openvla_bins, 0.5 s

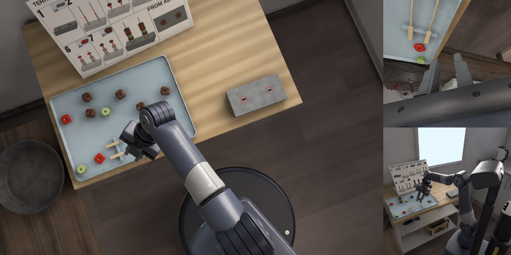R -172 79 932, -40 46 79, 82 56 9, 24. Base. Camera 1869, -1 -12 -99

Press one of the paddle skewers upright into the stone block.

117 110 141 98 128 193 56 128 128 128
